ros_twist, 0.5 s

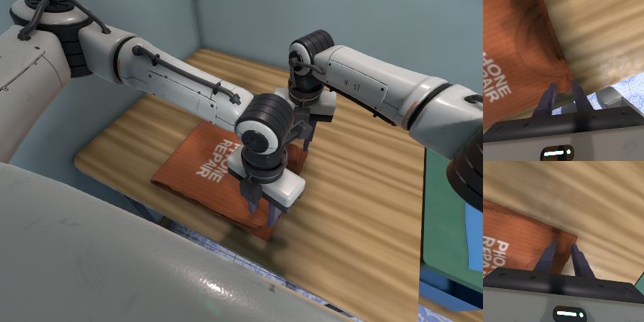R 552 56 852, 7 -7 -99, 19 -98 9, 40. L 332 66 855, -2 -8 -100, -30 -95 8, 40. Base. Head 24 54. Camera 136 30 1321, 53 24 -81, 41 -91 0

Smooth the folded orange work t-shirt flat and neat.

right_twist: {linear: {x: 0.000, y: 0.000, z: -0.006}, angular: {x: 0.00, y: 0.00, z: 0.00}}
right_gripper: {position: 0.040}
left_twist: {linear: {x: -0.001, y: -0.003, z: -0.007}, angular: {x: 0.00, y: 0.00, z: 0.00}}
left_gripper: {position: 0.040}
cmd_vel: {linear: {x: 0.000, y: 0.000}, angular: {z: 0.000}}
head: {pan: 0.00, tilt: 0.00}
